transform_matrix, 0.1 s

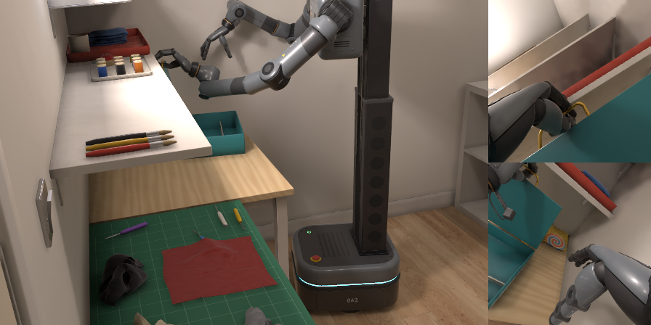R 532 -290 1094, 0 0 -100, 100 0 0, 96, tips 17 -13 122, 29 106 124, 6 107 125, -18 107 121. L 762 2 1140, 98 9 -18, -18 -3 -98, 0, tips 16 -44 122, 24 -55 124, 6 -56 124, -14 -58 120. Base. Camera 422 2197 1581, 1 -93 -38, -100 2 -6
right matrix: 0.000 1.000 0.000 0.532 1.000 0.000 0.000 -0.290 0.000 0.000 -1.000 1.094; gripper: 0.096; thumb: 0.017 -0.013 0.122; index: 0.029 0.106 0.124; middle: 0.006 0.107 0.125; ring: -0.018 0.107 0.121
left matrix: 0.094 -0.181 0.979 0.762 -0.996 -0.028 0.090 0.002 0.011 -0.983 -0.182 1.140; gripper: 0.000; thumb: 0.016 -0.044 0.122; index: 0.024 -0.055 0.124; middle: 0.006 -0.056 0.124; ring: -0.014 -0.058 0.120
base: 0.000 0.000 0.000

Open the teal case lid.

left matrix: 0.094 -0.173 0.980 0.768 -0.996 -0.023 0.091 0.003 0.007 -0.985 -0.175 1.136; thumb: 0.018 -0.050 0.120; index: 0.024 -0.049 0.122; middle: 0.006 -0.055 0.124; ring: -0.013 -0.058 0.120
